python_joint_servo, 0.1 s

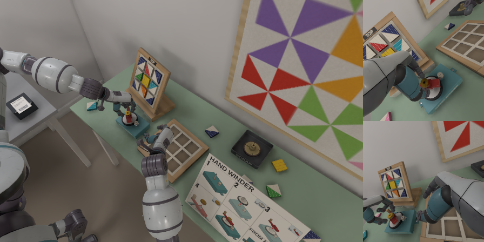R joints 87 41 -41 122 59 -61 82, 712 18 180, -3 82 -57, 100 3 0, 28, tips 21 24 153, 22 91 155, 9 54 92. L joints -10 118 44 125 71 -53 63, 685 260 106, -1 -1 -100, -99 11 0, 19, tips 22 -30 153, 23 -86 155, 8 -54 92. Torso joints 292. Base. Camera 474 -546 1099, 33 47 -81, 80 -60 -2
right.servo_j([1.519, 0.714, -0.709, 2.136, 1.034, -1.065, 1.439])
right.gripper.move(0.028)
right.move_thumb(0.021, 0.024, 0.153)
right.move_index(0.022, 0.091, 0.155)
right.move_middle(0.009, 0.054, 0.092)
left.servo_j([-0.171, 2.062, 0.772, 2.187, 1.233, -0.920, 1.092])
left.gripper.move(0.019)
left.move_thumb(0.022, -0.030, 0.153)
left.move_index(0.023, -0.086, 0.155)
left.move_middle(0.008, -0.054, 0.092)
torso.move(0.292)
base.move(0.000, 0.000, 0.000)

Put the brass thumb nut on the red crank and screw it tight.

right.servo_j([1.516, 0.716, -0.708, 2.136, 1.035, -1.062, 1.437])
right.move_thumb(0.021, 0.025, 0.153)
left.servo_j([-0.237, 2.139, 0.846, 2.216, 1.137, -1.185, 1.540])
left.move_thumb(0.022, -0.031, 0.153)
left.move_index(0.023, -0.085, 0.154)
left.move_middle(0.008, -0.055, 0.092)
torso.move(0.293)
